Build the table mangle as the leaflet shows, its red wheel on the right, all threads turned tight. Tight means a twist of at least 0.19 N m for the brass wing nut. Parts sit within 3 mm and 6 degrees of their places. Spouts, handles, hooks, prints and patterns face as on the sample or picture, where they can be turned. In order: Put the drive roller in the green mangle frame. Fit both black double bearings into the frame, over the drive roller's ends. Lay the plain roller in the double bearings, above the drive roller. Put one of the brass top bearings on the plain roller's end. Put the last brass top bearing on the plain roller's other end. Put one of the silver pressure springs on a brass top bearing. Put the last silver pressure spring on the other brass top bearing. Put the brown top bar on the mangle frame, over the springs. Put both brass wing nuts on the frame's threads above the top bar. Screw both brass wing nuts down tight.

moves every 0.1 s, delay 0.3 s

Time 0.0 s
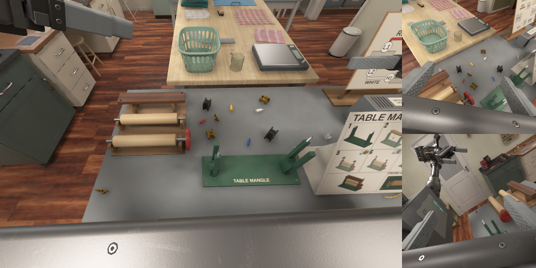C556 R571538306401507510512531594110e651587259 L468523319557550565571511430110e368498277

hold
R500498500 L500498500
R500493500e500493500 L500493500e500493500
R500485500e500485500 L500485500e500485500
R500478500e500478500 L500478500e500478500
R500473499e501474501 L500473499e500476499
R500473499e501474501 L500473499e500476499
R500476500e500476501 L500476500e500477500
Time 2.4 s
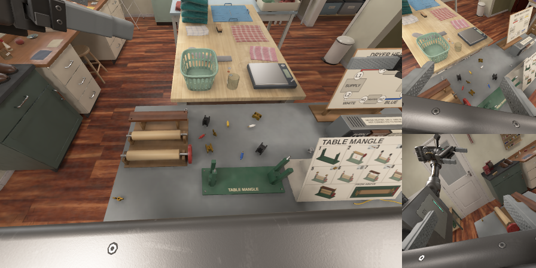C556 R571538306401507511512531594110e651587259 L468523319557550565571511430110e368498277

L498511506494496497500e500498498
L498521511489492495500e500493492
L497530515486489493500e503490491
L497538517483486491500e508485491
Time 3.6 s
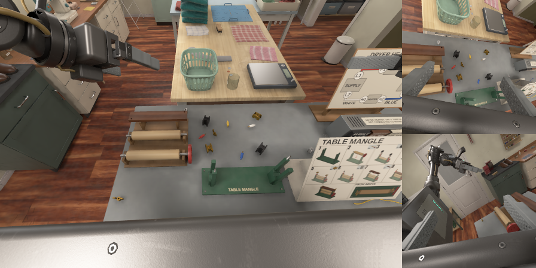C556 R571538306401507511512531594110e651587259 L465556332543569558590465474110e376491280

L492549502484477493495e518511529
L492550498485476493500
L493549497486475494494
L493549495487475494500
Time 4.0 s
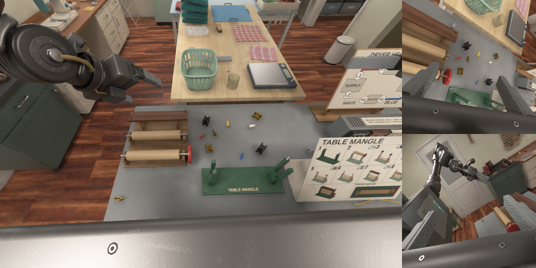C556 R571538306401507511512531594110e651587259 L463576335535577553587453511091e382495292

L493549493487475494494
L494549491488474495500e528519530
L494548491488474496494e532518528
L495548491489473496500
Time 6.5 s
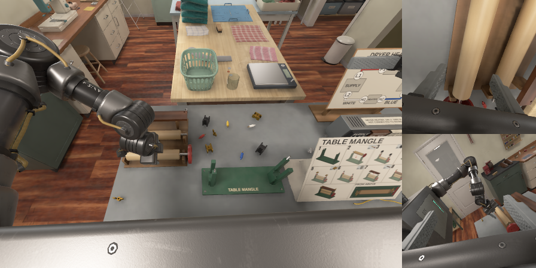C556 R571538306401507511512531594110e651587259 L455650327499595531498469595073e411549328

L500518506
L499513504
L499508502
L500504501
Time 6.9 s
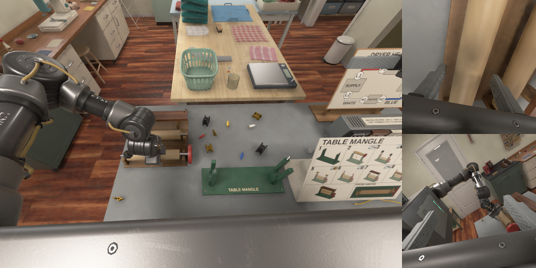C556 R571538306401507511512531594110e651587259 L455661331499595531498469595073e408559327

hold
hold
hold
L499499500500500500460
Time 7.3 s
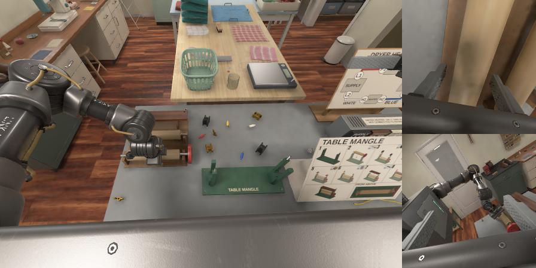C556 R571538306401507511512531594110e652587259 L455665332500595531498469595073e407562326

L499499500500500500460
L500500500500500500460
hold
L500500500500500500460
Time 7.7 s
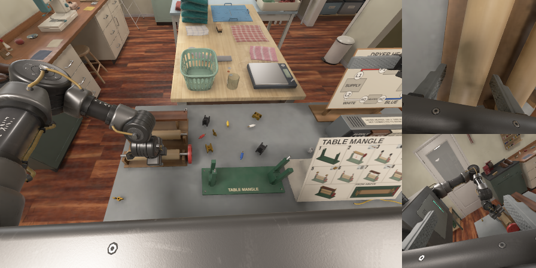C556 R571538306401507511512531594110e651587259 L455665332500595531498469595073e407562326

L500499500500500500460
L500499500500500500490
L500499500500500500490
L500499500500500500490
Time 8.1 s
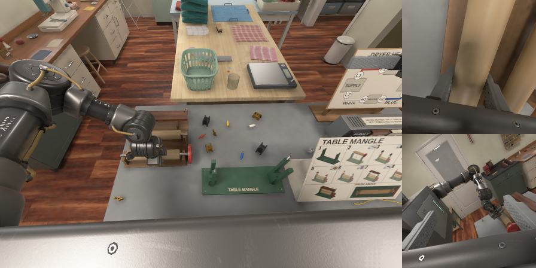C556 R571538306401507511512531594110e651587259 L455665332500595531498469595045e407562326

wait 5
L499496500
L500491500
L501480500
L502469501
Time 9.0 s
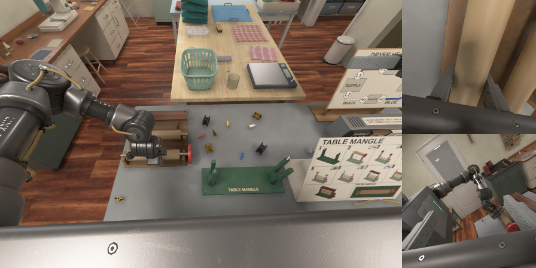C556 R571538306401507511512531594110e651587259 L455665332500595531498469595045e407562326

L505455505e505459504
L509447509
L509441514
L507441518
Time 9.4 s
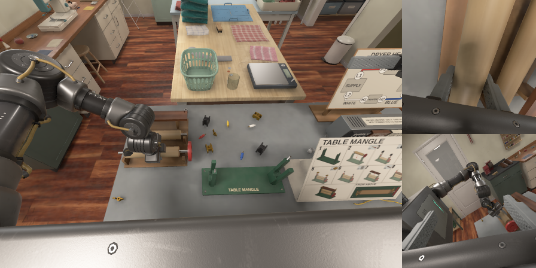C556 R571538306401507510512531594110e652587259 L456657333500595531498469595045e407557327

L502444521
L498452520e491461489
L496465515e493471490
L498477510
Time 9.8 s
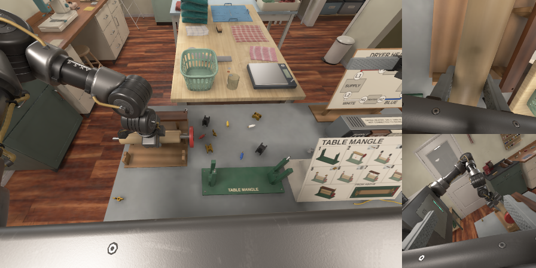C556 R571539306401507510512531594110e651588259 L458634339499595531498469595045e408538327

L500488505
hold
L500498499
hold
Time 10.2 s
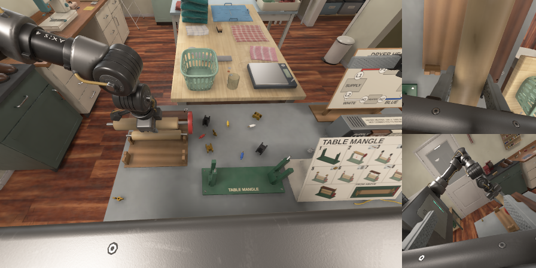C556 R571538306401507511512531594110e652587259 L458621344500595531498469595045e406526323

hold
hold
B500500499
B497500492
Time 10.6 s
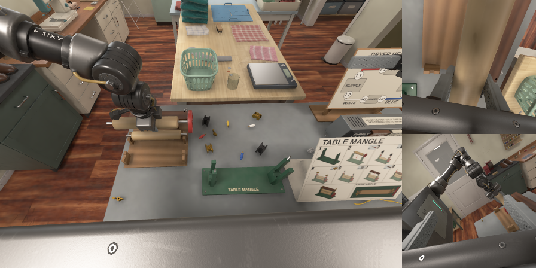C556 R571538306401507511512531594110e651587259 L458621344500595531498469595045e406525323

B491500480
L502498499 B484500464
R503499494 B479501450
B474501438
B470502431
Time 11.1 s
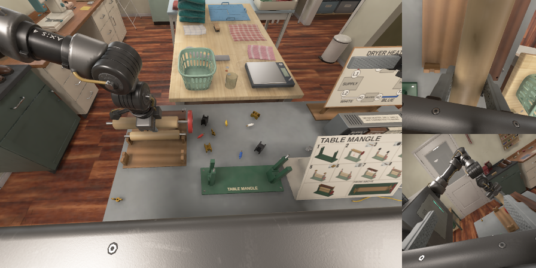C557 R571538306401507510512531594110e652587258 L458622344500595530498470595045e406525322

B467502427
R499499498 L500498499 B467502425
B468502426
B470502430
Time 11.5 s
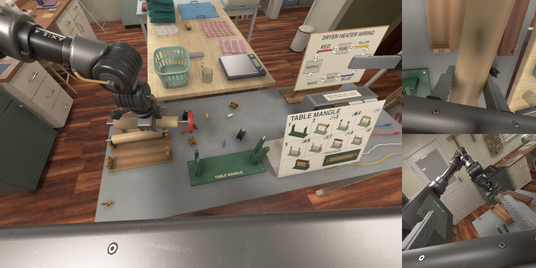C556 R571538305401507510512531594110e651587258 L458621345499595531498469595045e405525323

B472502437
B477501448
R498500501 L498499500 B483501461
L497499500 B489501475
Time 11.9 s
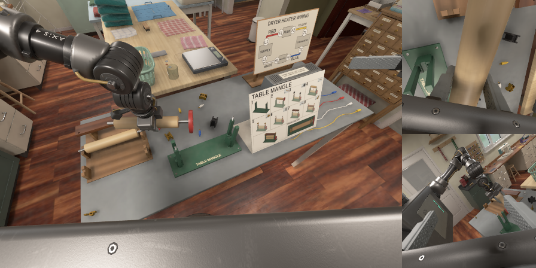C556 R571538305401507511512531594110e651587259 L458621345500595531498469595045e406525323

R496500503
R497500503 L497499501
hold
hold
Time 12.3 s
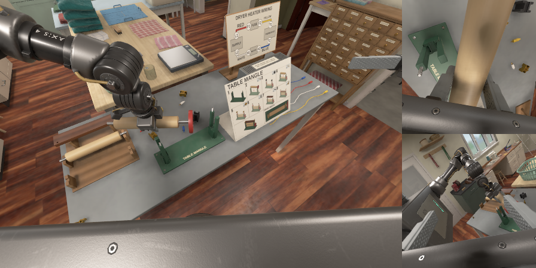C556 R571538306401507511512531594110e651587259 L458621345499595531498469595045e406525324

hold
R501499497
hold
hold
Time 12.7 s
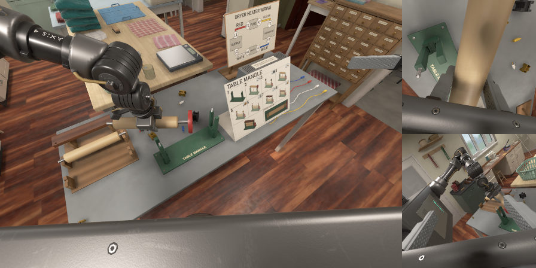C556 R571538306401507511512531594110e652587258 L458621344500595531498469595045e406525322

hold
L504494505
L511489510500498500500
L521483517500492500500
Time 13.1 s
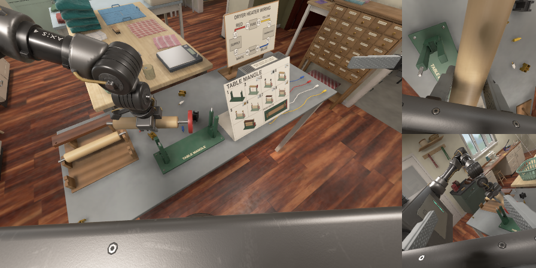C556 R571538306401507511512531594110e651587259 L458621344500595531498469595045e406525323

L531480522499487500500
L542479525500483500500
L550481523500481500500e563485505
L553490516500481499500e570488502
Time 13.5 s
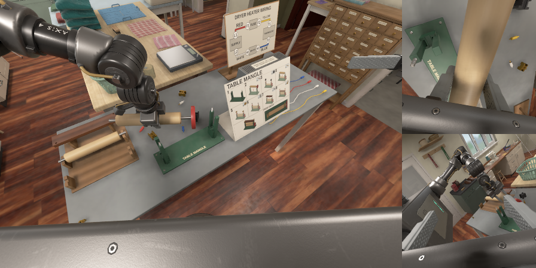C556 R571538306401507511512531594110e652587259 L462618348498595530494470595045e411523324

L551498508501482499500e566496500
L541510497501484500500e557503498
L529518490501487500500e545508498
L516518488501491500500e528509499
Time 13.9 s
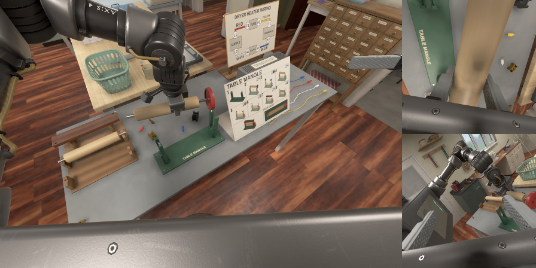C556 R571538306401507511512531594110e651587258 L480612357491596528469471591045e434518325

L507513490501494500500e514510501
L501506494e505506501
Le502501500
hold
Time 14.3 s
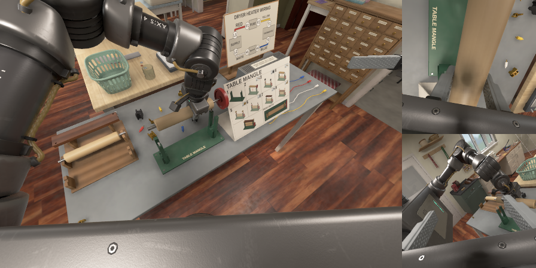C556 R571538306401507511512531594110e651587259 L493618355485595526452470583045e452521325

hold
hold
L500498499500499500500
hold
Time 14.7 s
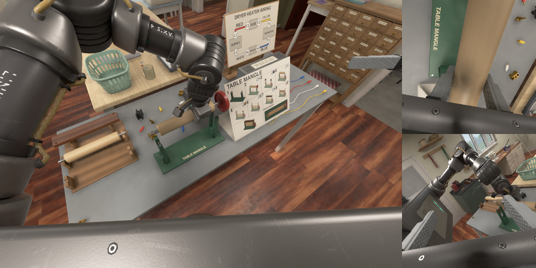C556 R571538306401507511512531594110e651587259 L494620353484595526450469581045e454523325

L500502499
L500507499
L500516499
L500524499
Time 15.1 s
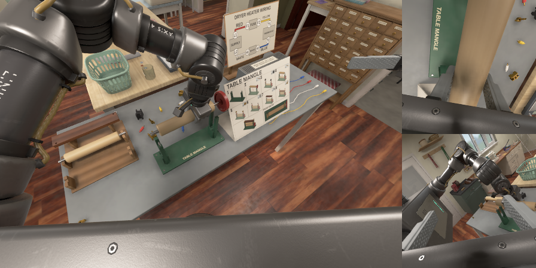C556 R571538306401507511512531594110e651587259 L494620353484595526450469581045e454523325

L499533499
L499537499e504528505
L500538498
L500537498e500537505
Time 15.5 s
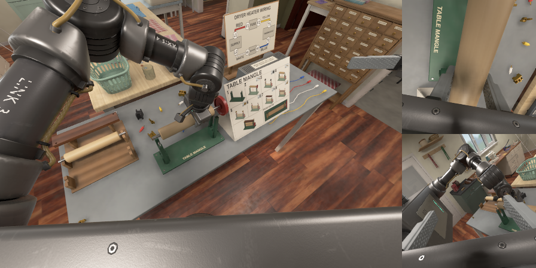C556 R571538306401507511512531594110e651587259 L494628353484595526450469581045e455528327

L500535498e498536504
L499531499e500530502
L500526500e502525500
L500521499e499523500
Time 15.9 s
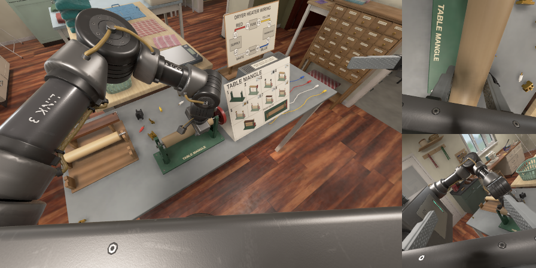C556 R571538306401507511512531594110e651587259 L494645353484595526450469581045e457541329

L500517499e498521500
L500512499e498515500
L500510499e501509499
L500508499e502504499
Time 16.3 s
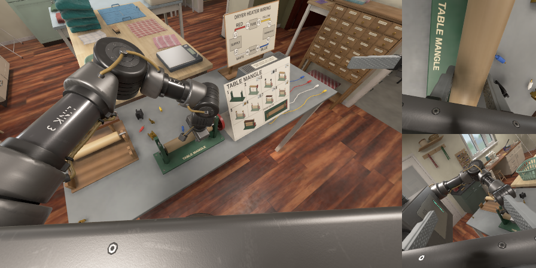C556 R571538306401507511512531594110e651587259 L494655353484595526450469581045e457553329

L500505500
L499504499
hold
hold
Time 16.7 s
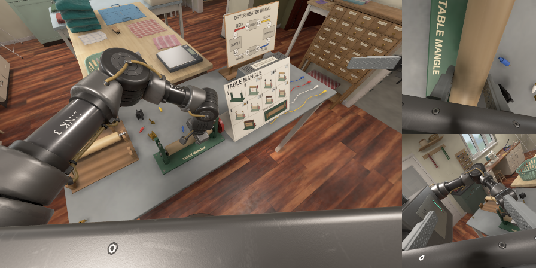C556 R571539306401507511512531594110e651587259 L494661353484595526450469581045e457558329

L500500499499500500515
hold
hold
hold
R499501501 L500499500
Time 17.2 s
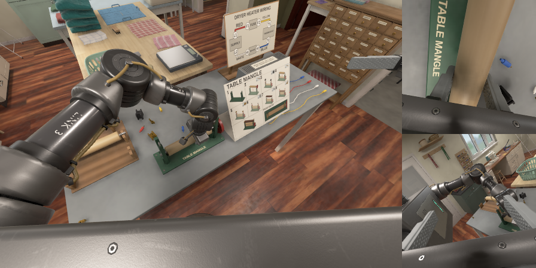C556 R571538306401507511512531594110e651587259 L494661353484595526450469581045e457558329

R494505505 L500497499
R487511510499500499500 L501493498
R479520519495502494500 L502486496
R473526527491504489500 L502480495
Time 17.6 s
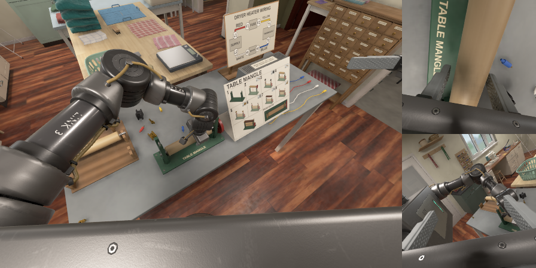C556 R571539306401507511512531594110e651587259 L494661353484595525450470581060e457558329

R471529530489505487500 L500477495500504501500
R472530529489506487500e503467526 L498477496500508502500
R472529529489507487500e491484542 L495477498500512503500
R470529533489508486500e479494559 L488475501499515504500
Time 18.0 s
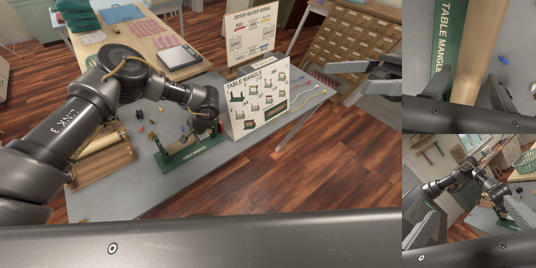C556 R563546313402515512516536592110e653581262 L495656352484595526450470581060e456555329

R468530537489509485496 L480473505499518505500
R464531540488510483500e465488568 L471475509499521505500
R460531543487512482490e462474566 L463478513499523506500
R457530544487514482500e461463560 L457484515499525507500
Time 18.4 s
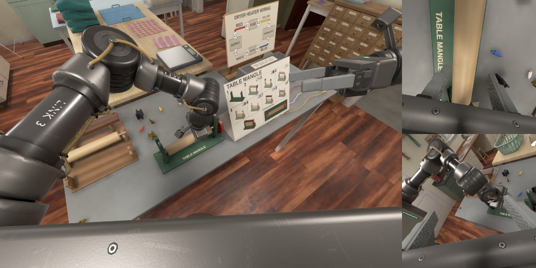C556 R552557325407534516531545583110e650573277 L492646351484595528464468588060e454546330

R457531544488516482491e459455554 L456490517500525508497
R458533543490517482500e455454551 L456496519500525508500e464488498
R460535541491517483492e449455544 L457501520500524508500e461494497
R462539539492518484500e443460540 L457504521500525508500e458504497
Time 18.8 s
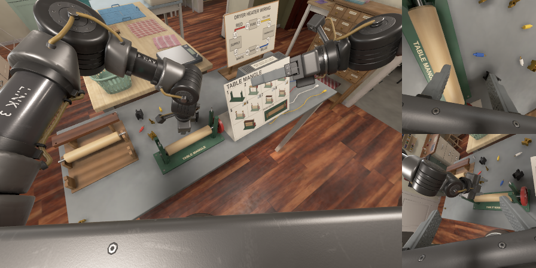C556 R537570342420557521553550569097e636565303 L479638355486594532495468594060e441536330

R464544536493520484491e438468536 L458508521500525509500e455515496
R466548533494520484500e433479532 L458510522500525509500e455521495
R468551530496521484492e428484528 L458512522500524510497e457519492
R471555527497521484500e425493523 L459514522500524510500e461520491
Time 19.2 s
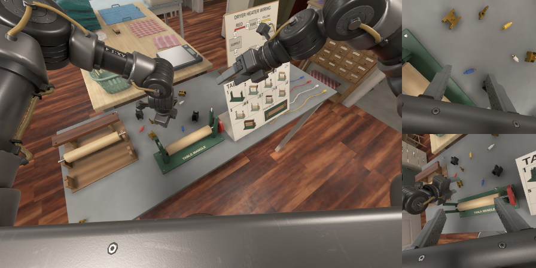C556 R521584358441576527577543547080e617548321 L462637364487592536532469590057e425534329

R474557525498521485491e423497517 L461515521501525510500e465519491
R477559523500522486500e421508512 L462515522501525510500e466521489
R479559522502522486500 L462516522501524511500e472518489
R480560519503521486500 L462517523501524511500e472522489
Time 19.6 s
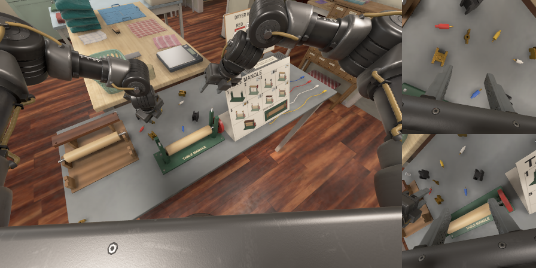C556 R509605371468589534594526520063e590542333 L446642373488591540563476574054e408542327

R481558517504520487500 L462518522501524511500e476519489
R482557515503514491500 L466518520501522510500
R482556513502507496497 L471515517501520509500
R487545511 L479510513501515508500e490513494
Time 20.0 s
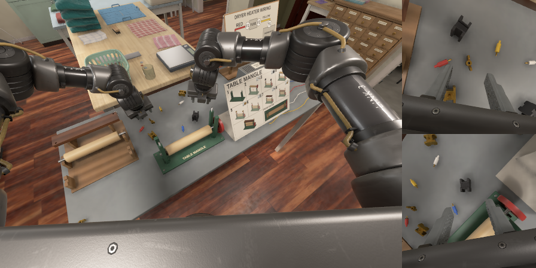C556 R501629380496592539599507492054e559548336 L430648382489589545587486548054e396550323

R491532506 L487507509501510506500e492512495
R495517503 L494504504
hold
L500500499500501500500
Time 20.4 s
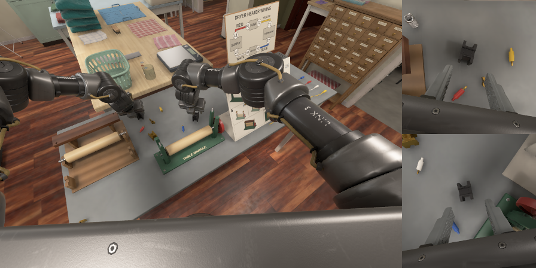C556 R495650386509591541598499479051e538563331 L418655389491587548597498523054e391555320

hold
L500499500500500500500
hold
hold
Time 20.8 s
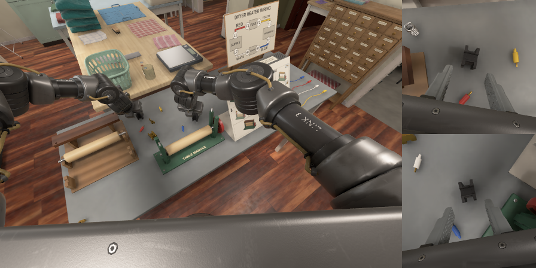C556 R493654387509591541598500479051e534566329 L416656390491587549598500518054e390557319

R500503501 L500504502
R500508503 L500508504
R501515506 L499514508
R502520509 L498517511
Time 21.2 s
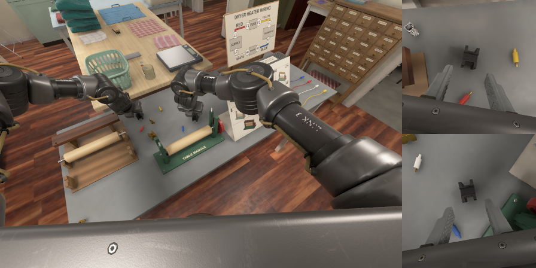C556 R493654387509591541598500479051e534566329 L416656390491587549598500518054e390557319

R502521510 L498519512
R501519508 L498518510e508522501
R502513506 L499513507e504519499
R501507503 L498508504e502511499
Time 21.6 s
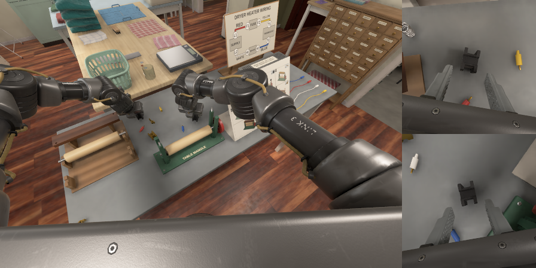C556 R493659389509591541598500479051e531571328 L415660393491587549598500518054e392561320

R501503501
hold
L501500500
R500500500500500500460 L500500500500500500460
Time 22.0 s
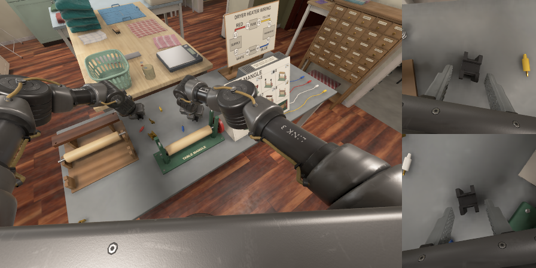C556 R494665392509591541598500479051e527576324 L415666397491587549598500518054e395567321

R500500500500501500460 L500500500500500500460
R499500500500500500460 L500500500500500500460
R500499500500500500460 L500500500500500500460
R500499500500500500466 L501500499500500500470
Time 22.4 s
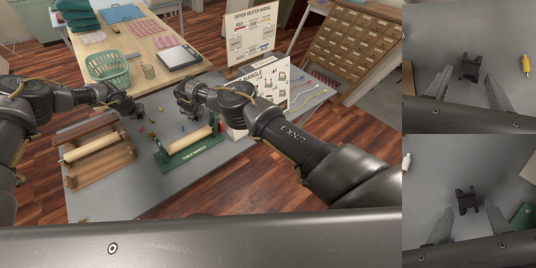C556 R494665392509591541598500479051e527576324 L415666397491587549598500518054e395567321

hold
hold
hold
R500497500 L499495500
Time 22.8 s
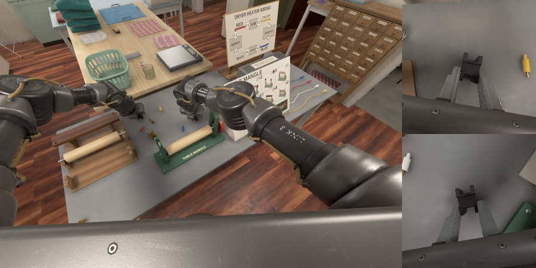C556 R494665392509591541598500479029e526576324 L415666397491587549598500518029e395567321

R501493500 L500489500
R501484500500498500500 L502477497500499500500
R501475499499496500500 L506467491500497500500
R501464498499492500500 L512458480500495500500
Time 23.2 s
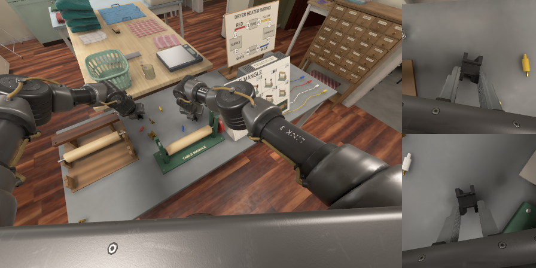C556 R494664392509591541598500479029e526576324 L415665397491587549598500518029e395567321

R502458495498488500500 L520456469499494500500
R505452493498486500500 L525456461499494500500
R507450492498485500500 L528457457499493500500e500470501
R509449490499484500500 L529459455499493500500e507470504
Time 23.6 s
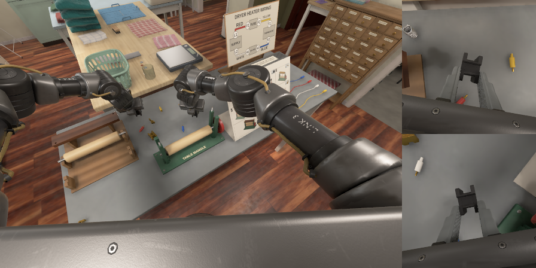C556 R494654391506591541599499486029e533568328 L418652391489587549597500523029e391559320

R511451487499484500500 L531462454499493500500e518470509
R515452483499484501500 L532464453499493500500e529460511
R518454480499484501500 L534465452500492500500e545447513
R522458477499484500500 L534466451499492501500e555437510
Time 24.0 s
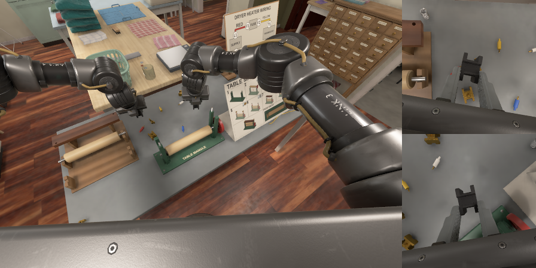C556 R497634388498592540600499508029e548553334 L429636374485587547595499531029e390547319

R525464474500485500500 L534468450499492501500e564441506
R528472470500485501500 L535471449499492501500e569446501
R530482467501485501500 L535475450500493501500e576450495
R528494469501486500500 L535483451499493501500e576462491
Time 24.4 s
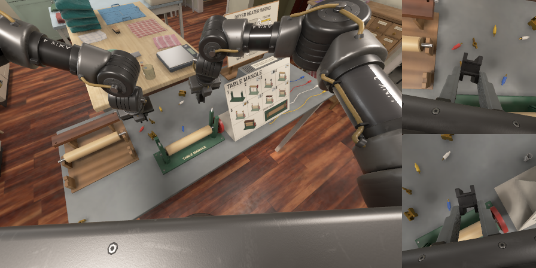C556 R504616380489592538596500529029e565539335 L442622355481587546591499541029e404528323

R524502474500489500500 L532490456499493501500e568476490
R517505482500493500500 L524498466e555486490
R510504489500495500500 L515501478500497500500e542488490
R503503494 L506503489e524493493
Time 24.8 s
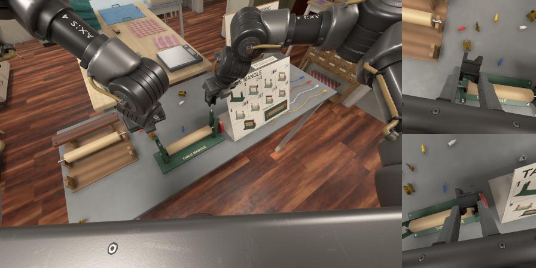C556 R515610368481591537588500547029e584533333 L455613336476587544587500549029e432509322

hold
hold
L500500500
hold
